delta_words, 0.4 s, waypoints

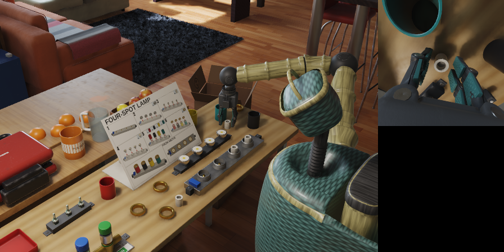R 173 1079 1740, 1 100 0, 95 -1 -31, 46. Base. Camera 1120, 0 54 84, 100 1 0

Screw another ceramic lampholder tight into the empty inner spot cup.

R away 1 tipaway 0 close 38 B500500500
